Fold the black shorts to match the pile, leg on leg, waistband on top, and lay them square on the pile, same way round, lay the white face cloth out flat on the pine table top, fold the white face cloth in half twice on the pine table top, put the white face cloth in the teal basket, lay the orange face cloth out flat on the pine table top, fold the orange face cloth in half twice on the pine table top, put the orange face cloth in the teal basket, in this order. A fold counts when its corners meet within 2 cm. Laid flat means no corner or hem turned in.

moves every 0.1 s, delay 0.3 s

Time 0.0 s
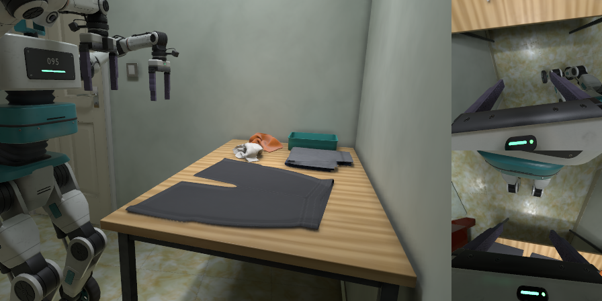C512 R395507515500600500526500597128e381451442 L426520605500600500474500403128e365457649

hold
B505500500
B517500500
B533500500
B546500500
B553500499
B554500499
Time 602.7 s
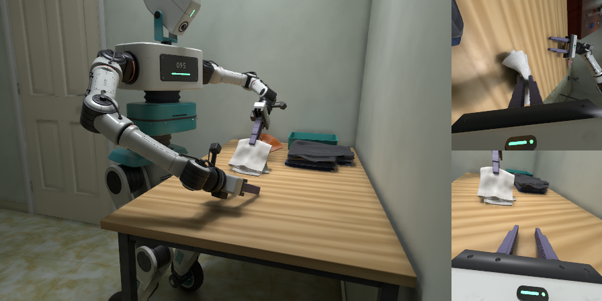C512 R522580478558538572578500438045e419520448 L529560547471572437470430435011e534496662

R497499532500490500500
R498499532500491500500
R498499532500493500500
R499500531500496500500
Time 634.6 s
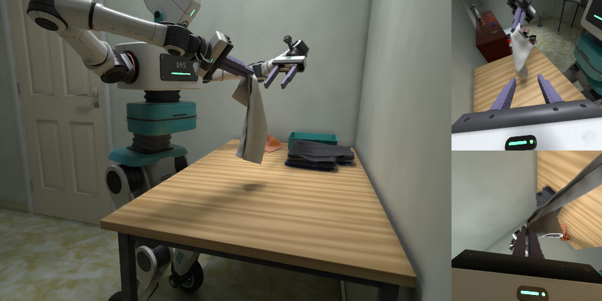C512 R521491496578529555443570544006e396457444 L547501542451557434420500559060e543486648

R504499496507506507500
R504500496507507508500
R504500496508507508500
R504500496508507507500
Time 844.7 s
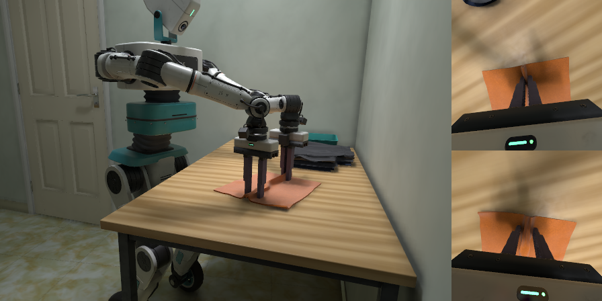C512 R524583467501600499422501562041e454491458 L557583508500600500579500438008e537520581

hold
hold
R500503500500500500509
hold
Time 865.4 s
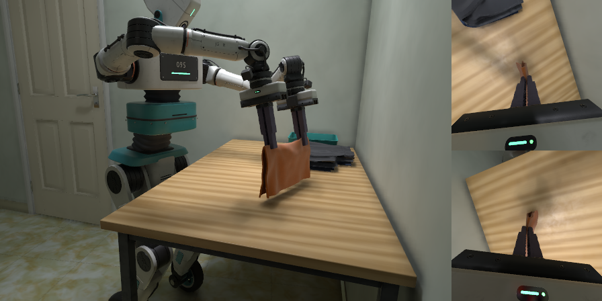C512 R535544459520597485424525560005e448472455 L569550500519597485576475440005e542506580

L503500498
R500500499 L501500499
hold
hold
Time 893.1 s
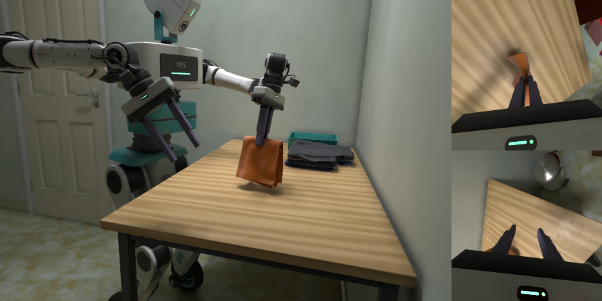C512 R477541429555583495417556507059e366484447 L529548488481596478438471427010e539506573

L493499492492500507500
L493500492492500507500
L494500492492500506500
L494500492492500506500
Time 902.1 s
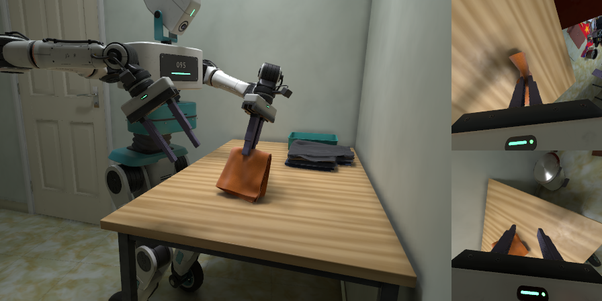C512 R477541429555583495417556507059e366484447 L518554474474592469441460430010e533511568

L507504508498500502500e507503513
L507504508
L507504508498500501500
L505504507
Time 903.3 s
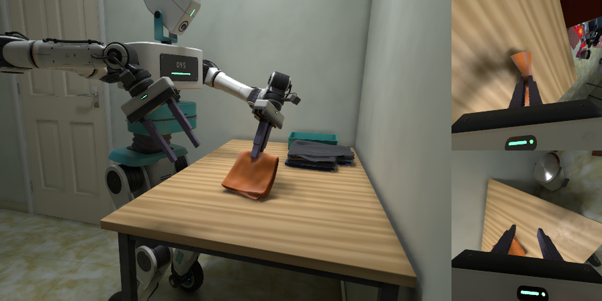C512 R477541429555583495417556507059e366484447 L525558482470589464443453432010e538516579

L500498500
R501500501501500499500 L500496499501500500500
R501500503502500499500 L499494499502500498500
R501500504503501499500 L498493499503500497500
R502500506504501499500 L498490498504500497500
R502501507505501498503 L499488498505500496500
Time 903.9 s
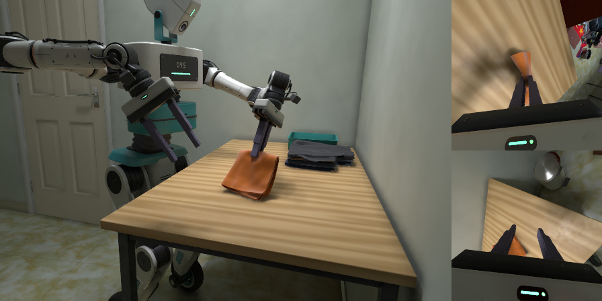C512 R478541429556583496418556508059e366484447 L525557482471589465443454432010e538516579

R503501508506501498500 L498486497506500495500
R502500509506502498500 L498485498507500494500
R503500510507502498500 L499486499507502494500
R503500510507502498500 L500487500506504495500
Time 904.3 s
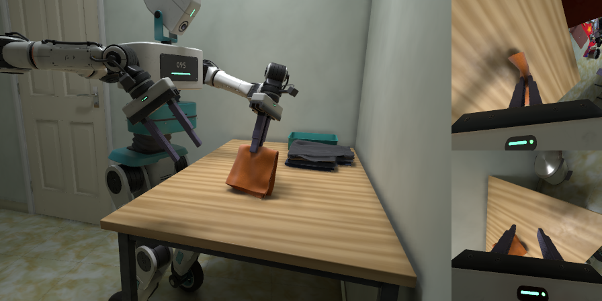C512 R479542432558582500419557513059e366484447 L524552482476593471441462429010e537511574

R504500510507501498500 L500488500504506496500
R503500510507501497503 L500488501502508497500
R503500510507502497500 L501489502501510498500
R503500510507502498500 L501489502501510498500
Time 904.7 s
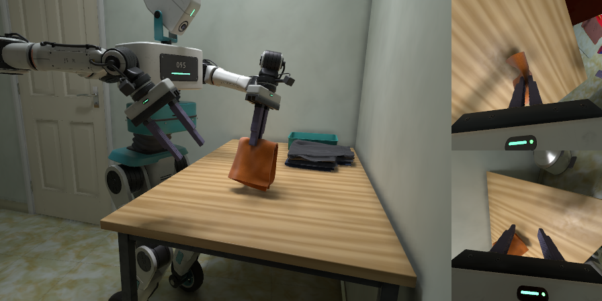C512 R480542436560579507421558521062e366485447 L524546481482596480435473429009e535503567

R503500510507502498500 L501490502502510497500
R503500510507502498504 L501491502502510497500
R503500510507502498500 L501491503502509498500
R503500510507501497500 L502491503501509498500
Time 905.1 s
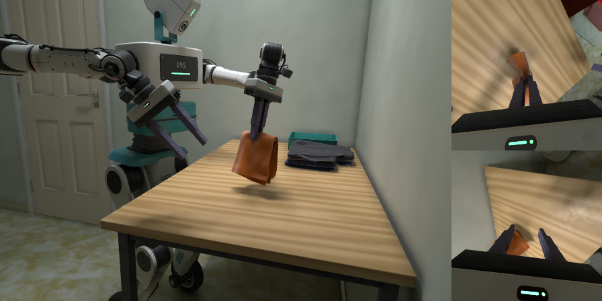C512 R481542441564576513424558529065e365485448 L524541482483597485425477438009e534499564

R503500510507501497500 L502492504501510497500
R503500510507502498500 L502492504501510497500
R503500510507502498500 L502492504502509498500
R503500510507502498504 L502493504502509498500
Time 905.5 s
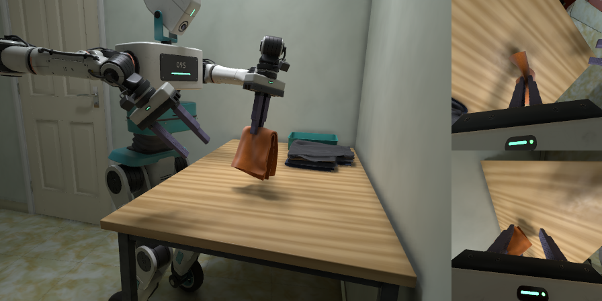C512 R483542445567572520427558537069e365486448 L525538483485598489416481449009e533495562

R503500509507501497500 L501492503502510498500
R503500510507501497505 L502493503502510497500
R503500509507502498500 L502493503501510497500
R503500509507502498500 L502493504501510498500e501489501
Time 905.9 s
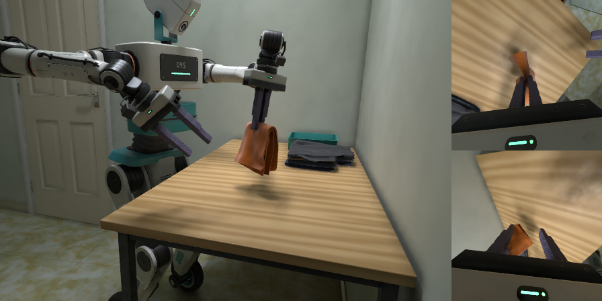C512 R484542449570567525430556545069e364486448 L526534485487599493409485461009e532491561

R503500509507502498500 L501494504501510498495e501487501
R503500509506502498503 L501494503500509499500e502490503
R503500509506501498500 L501494503500509499500
R503500509506501498500 L502493503500510499500
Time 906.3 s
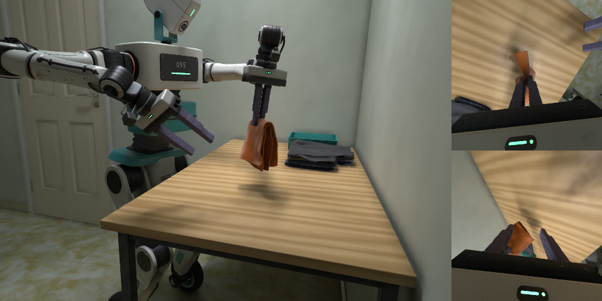C512 R486542453573561530434553553074e364487448 L527531486490599497404489475009e531487560

R503500509506501498500 L501493503500510500500e501492503
R503500509506501498503 L501493503499510500500e503490504
R503500509506501498500 L501494503499510499500e503491505
R503499509506502498500 L501494503500510499500
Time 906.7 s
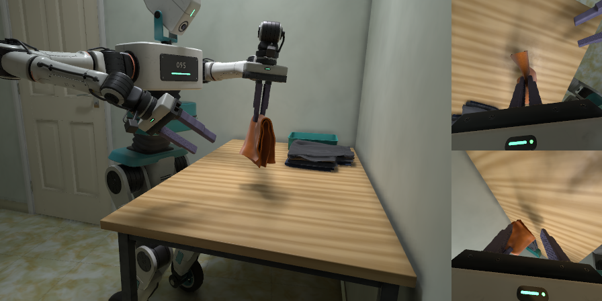C512 R487542457575556533437550559077e364487448 L527529487491600499401491489009e532484560

R502499509506502498500 L501493503500511499500
R502500508506502497500 L501494504500511499500
R503500508506501497500 L501495504500510499500e501493502
R503500508506501498504 L501494503499510500500e502492503
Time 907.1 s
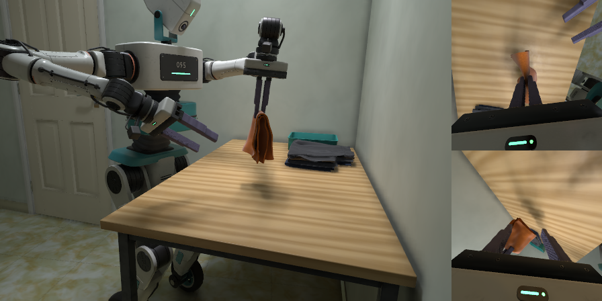C512 R488541461578551537439546565080e364487448 L528526489492600499400492503009e532480561

R503499508506501498500 L501494503499510500500e502491503
R503499509506502498505 L501494504500510499500e501490503
R502500509507502498500 L501494503500510499500e500492502
R502500508507501498500 L501494503499510499500e502495504
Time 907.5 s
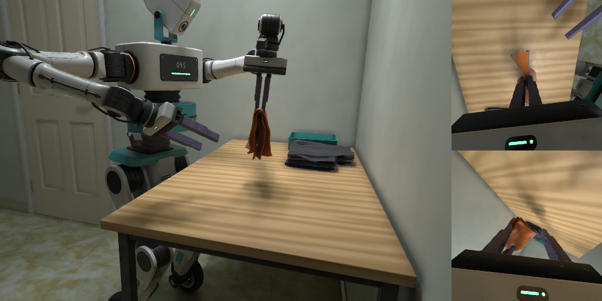C512 R490541464581544539443542570080e364488448 L528523490492600500402492518009e533478562

R503500507506501498500 L502495504500510499500
R503499508505502498500 L501495504500510500500
R502499508505501498500 L500495502500509500500
R502499506505501499503 L501496502500507499500e500492503
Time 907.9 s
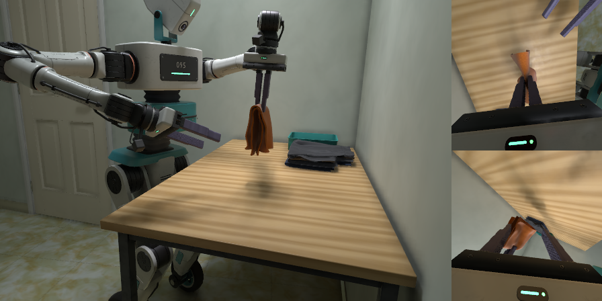C512 R491541468583538542446536576085e365489448 L529521492494600500406494533009e534474564

R502501505504501499504 L501497502500506499500e501491506
R502500505504501498500 L501497503499507500500
R502500506504501498500 L501496503499508500500
R502499506505501498505 L501496503500508499500
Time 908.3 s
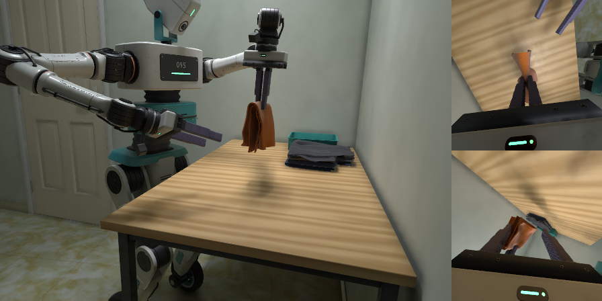C512 R492541471584533542448532579085e365491448 L529519493495600501410495543009e534472564

R502499507506501498500 L501495503500509499500
R502500507506502498500 L501495503500510499500
R503499508506502498500 L501496503500510499500e500495502
R502499508506502498503 L501496503500510500500e500492504
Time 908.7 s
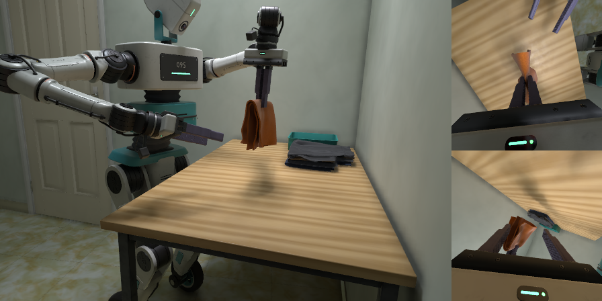C512 R493541474586527543450528582090e365496449 L530517494496600501416496553009e534471566

R502499507506502498500 L501495504499510500500
R503500507506502498500 L501495504499510499500
R503499507506501498500 L501496504500510499500
R502499507506501498500 L501497503500510499500e501495505
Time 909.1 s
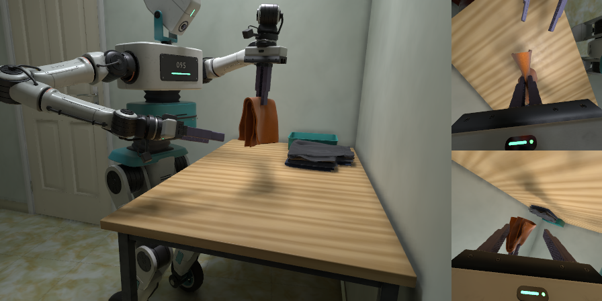C512 R494541477588521543453522586093e363502450 L530515496496600501424496565009e534469567

R502500507507502498500 L501497503500510499500
R503500508507502498504 L501496504500510500500
R503499507506501498500 L501496504500510500500
R503499507506501498505 L501497504499510499500
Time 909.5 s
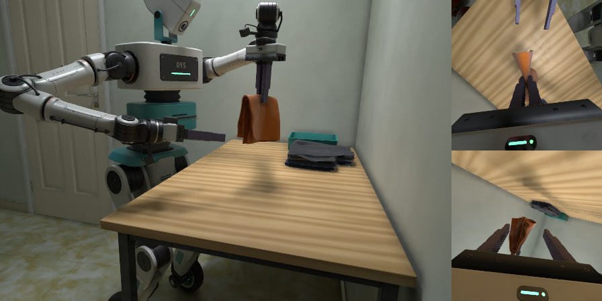C512 R495540480589514543456515588093e363509453 L531514497498600501435498576009e535467569

R502500507506502498500 L501497504499510499500e502492507
R502499506505502498506e498517511 L500497503500510500500e499489506
R502499505505501498500e498516510 L501498503500509500500
R502499505505501499500e499513508 L501499503500507499500
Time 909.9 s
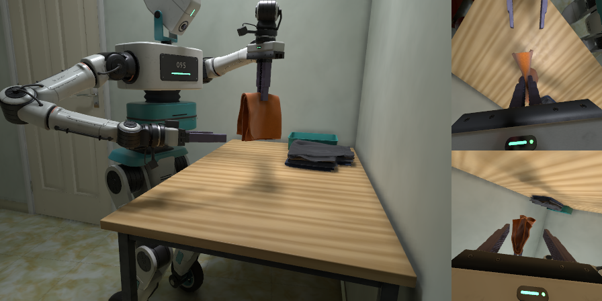C512 R496540483591507541458508590096e362516456 L531512499499600500446499584009e536466570

R501500504504501499500e499510507 L501499502500506499500
R501499504e499509507 L500498502500505500500
R501500502502500499500 L500499501500504500500
L500500501
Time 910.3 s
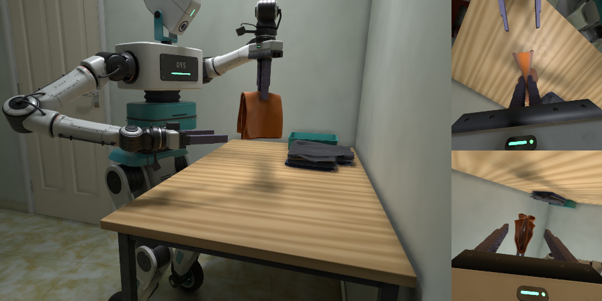C512 R497540485592502540460502592099e362522460 L531512500500600500456500590009e537464572

R500500500
hold
hold
hold
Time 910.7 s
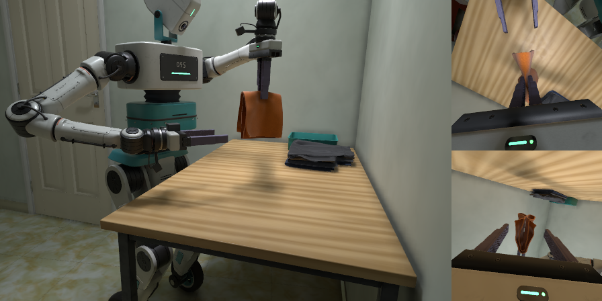C512 R497540486592500540460500592099e362526462 L532511501500600500460500592009e537463573

hold
R503499502
R506497503e504505500
R510495504e507508500
R514493505e511508498
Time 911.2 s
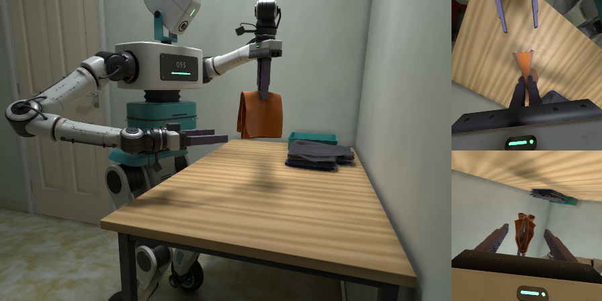C512 R497540486592500540460500592099e362526462 L532511501500600500460500592009e537463573

R516493506e514507496
R517493507e515507496
R517494507e516507496
R518495507
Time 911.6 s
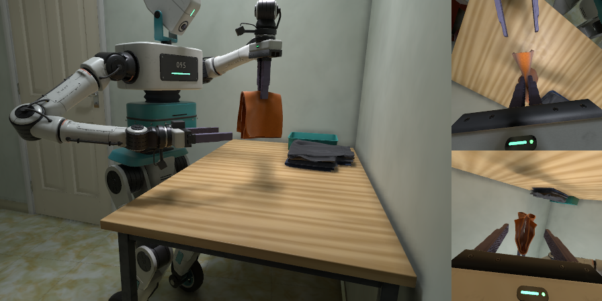C512 R502538488592500540460500592099e365528462 L532511501500600500460500592009e537463573

R518497507
R518497508
R518498508
R517499507
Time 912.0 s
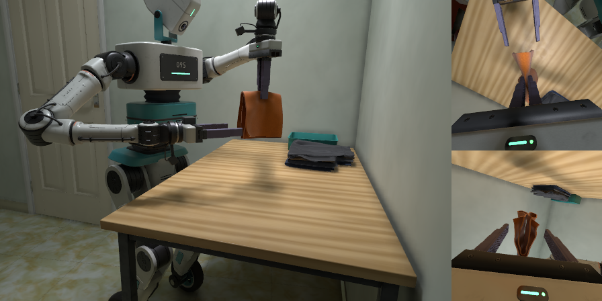C512 R510535491592500540460500592099e373531460 L532511501500600500460500592009e537463573

R516499507
R516499507
R513499506
R508500504
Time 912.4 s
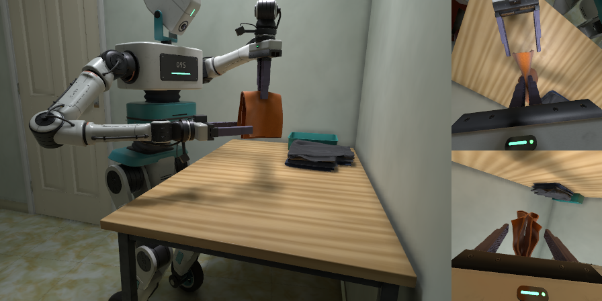C512 R518534494592500540460500592099e381532457 L532511501500600500460500592009e537463573

R503500502
hold
R500500500
R500500500500500500486
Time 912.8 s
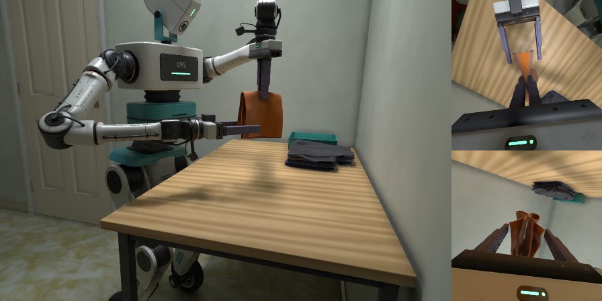C512 R523534497592500540460500592099e388532455 L532511501500600500460500592009e537463573

hold
hold
hold
R500500500500500500487
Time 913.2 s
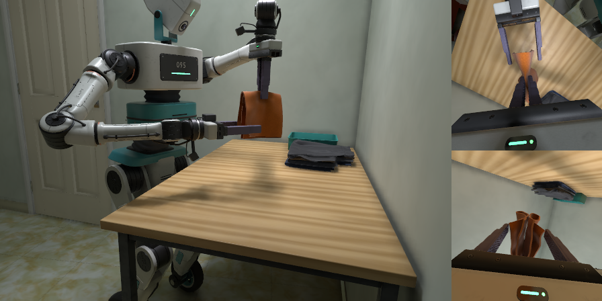C512 R523534497592500540460500592097e388532455 L532511501500600500460500592009e537463573

hold
R500500500500500500491
R500501500
R500501500500500500491
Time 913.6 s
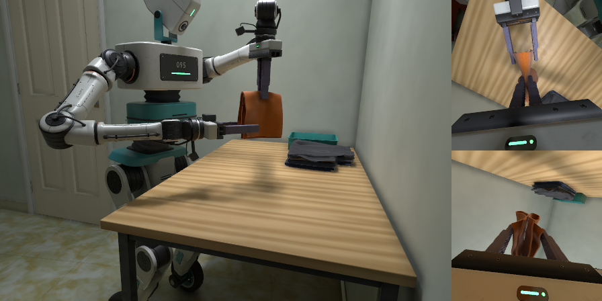C512 R523534497592500540460500592072e388532455 L532511501500600500460500592009e537463573

R500501500
R500501500500500500492
R500502500
R500502499500500500490
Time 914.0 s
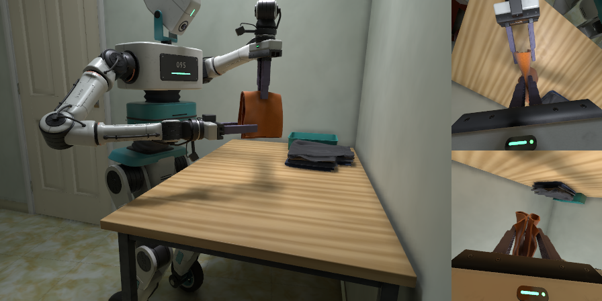C512 R523534497592500540460500592054e388532455 L532511501500600500460500592009e537463573

R500502499500501500490
R500503500500501500494
R500503501500500500500
R500503500500500500494
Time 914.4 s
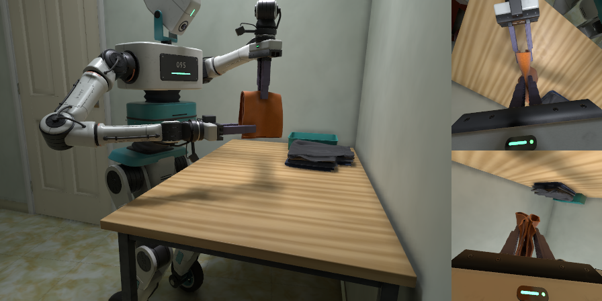C512 R523535497592500540460500592036e388533455 L532511501500600500460500592009e537463573

hold
R500502500500500500494
hold
R500501500
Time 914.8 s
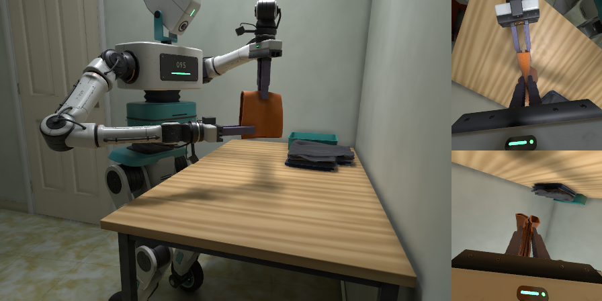C512 R523536497592500539461500592024e387534456 L532511501500600500460500592009e537463573

hold
R500501500500500500493
hold
hold
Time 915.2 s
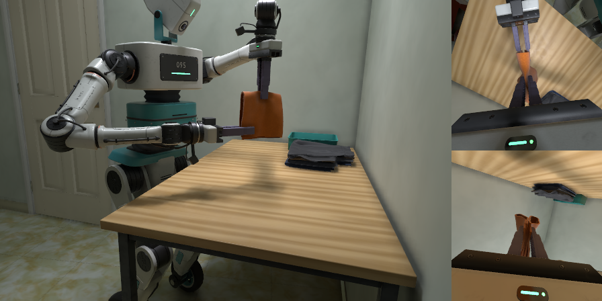C512 R523536497592500539461500592019e387535457 L532511501500600500460500592009e537463573

hold
R500500500500500500493
R500500500500500500493
R500500500500500500494
R500500500500500500494
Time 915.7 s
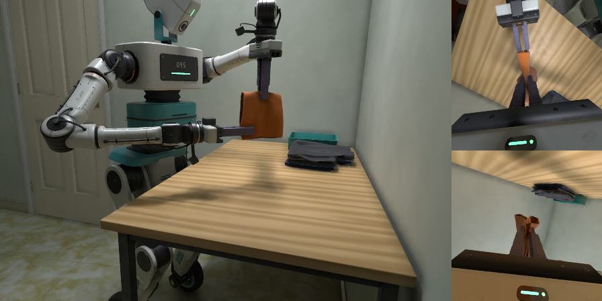C512 R523536497592500539461500592014e387535457 L532511501500600500460500592009e537463573

R500500500500500500495
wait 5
R499500500500500501509
hold
R500500500500500500509
hold
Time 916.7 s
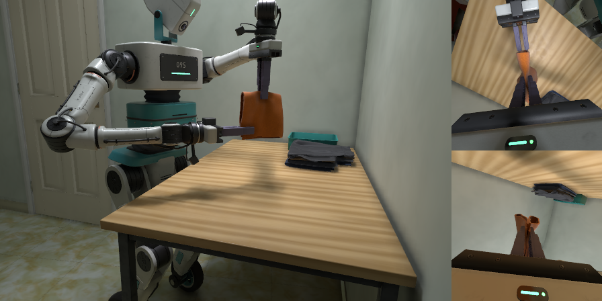C512 R523536497592500539461500592011e387535457 L532511501500600500460500592009e537463573

hold
hold
R500501499
hold
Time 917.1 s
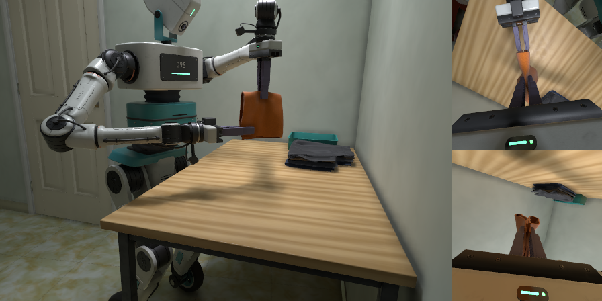C512 R523536497592500539461500592014e387535457 L532511501500600500460500592009e537463573

R499501500
R499502500
hold
R500503500
R499503500
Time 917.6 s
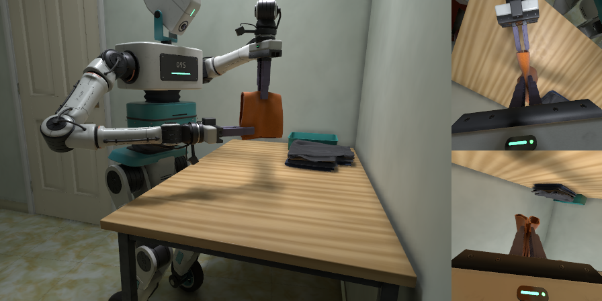C512 R523537497592500539461500592014e387535457 L532511501500600500460500592009e537463573

R499502500
hold
hold
hold
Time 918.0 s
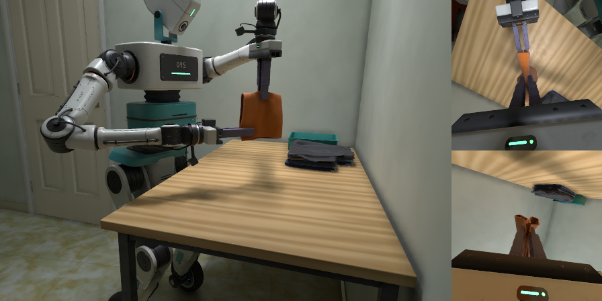C512 R523537497592500539461500592014e387536458 L532511501500600501460500592009e537463573

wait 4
R500501500500500500509
hold
R499502499
hold
R499503500499500501509
hold
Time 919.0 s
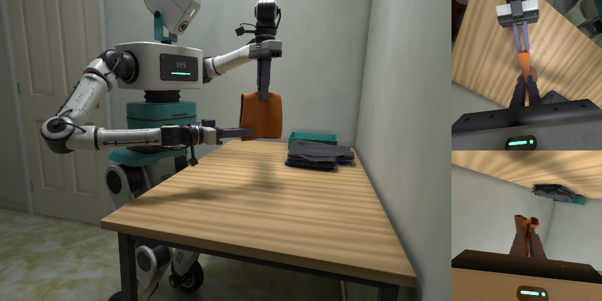C512 R523537497592499539461500592014e387536458 L532511501500600500460500592009e537463573

R499503499500500500500
R499503499
R499504499
hold
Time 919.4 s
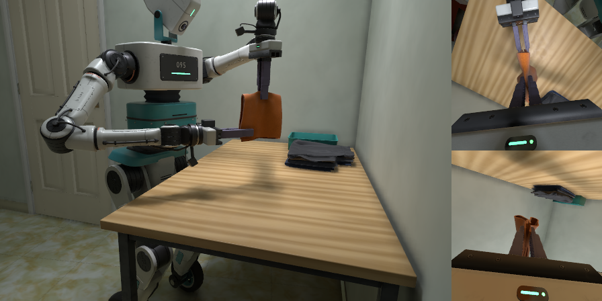C512 R523538497592500539461500592015e387536458 L532512501500600501460500592009e537463573

R499504499
hold
hold
hold
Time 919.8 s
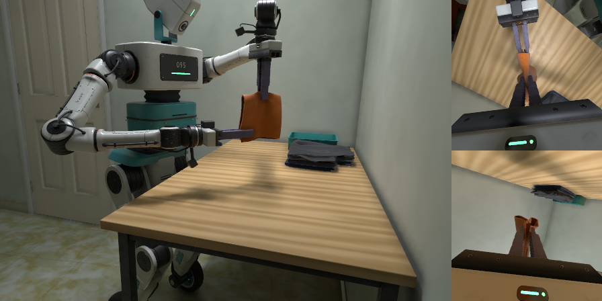C512 R522539497592499539461500592015e386537459 L531512501500600501460500592009e537464573

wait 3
R500503499500500501509
hold
hold
R499502499499500501509
hold
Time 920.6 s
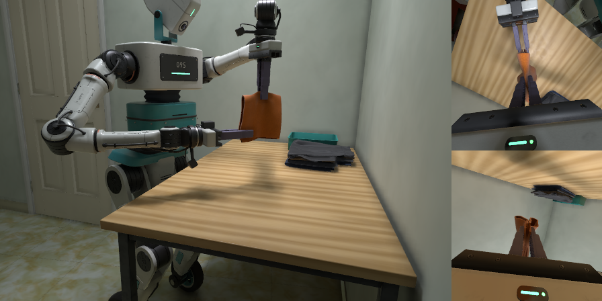C512 R523539497592499540460500592015e386538460 L531512501500600501460500592009e537464573

R499503499500500501509
hold
R500502500500500500509
hold
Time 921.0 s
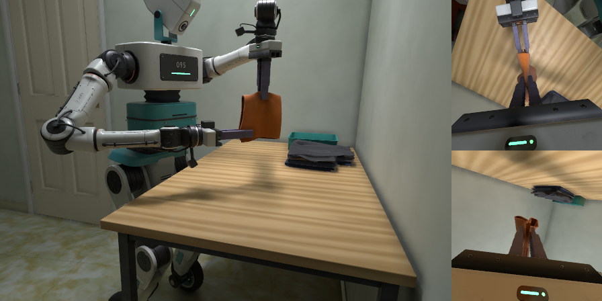C512 R522539496592500540460500592016e386537459 L531512501500600500460500592009e537464573

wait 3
R499503499
Re499496496
hold
R500504499
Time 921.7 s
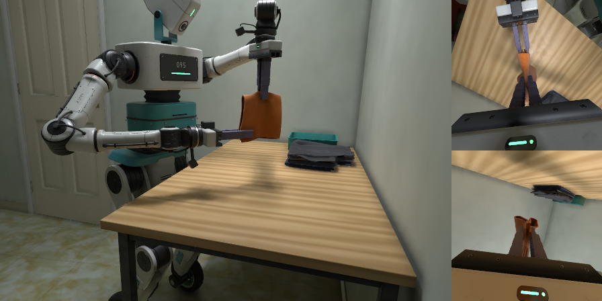C512 R523539497592499540460500592016e386538460 L531512501500600500460500592009e537463573

hold
R499504499
R499504499
R499504499
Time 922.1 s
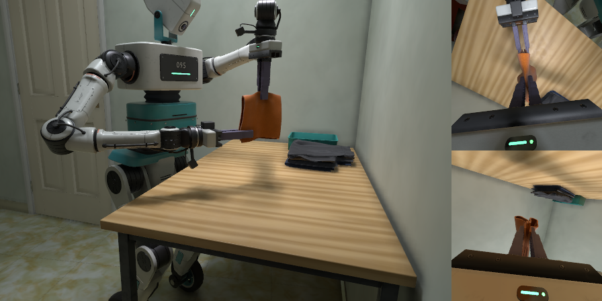C512 R523539497592499540460500592016e386537459 L531512501500600501460500592009e537464573

R499505499
hold
hold
R500504500
